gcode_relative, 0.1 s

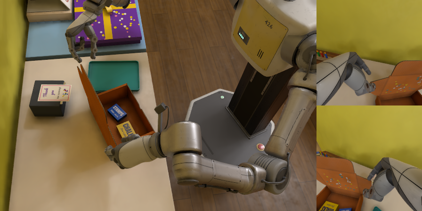R 722 -169 235, 7 58 -81, 100 -8 3, 17, tips 15 27 134, 17 73 135, 7 47 80, -11 44 71. L 757 174 227, 9 -64 -76, -99 -14 0, 16, tips 15 -28 134, 16 -73 135, 7 -47 80, -10 -43 71. Base. Camera 870 545 1016, -30 -46 -84, -88 47 5

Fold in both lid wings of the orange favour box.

T1 G91 G1 X11.9 Y-3.2 Z-3.8 A1.3 B0.1 C-1.3 S13.9
T1 M100 (thumb) 0.3 4.6 -1.1
T1 M100 (index) 1.0 -5.3 -1.1
T1 M100 (middle) 0.1 0.1 -1.7
T1 M100 (ring) 0.0 0.9 -1.9
T2 G91 G1 X0.3 Y0.1 Z-0.3
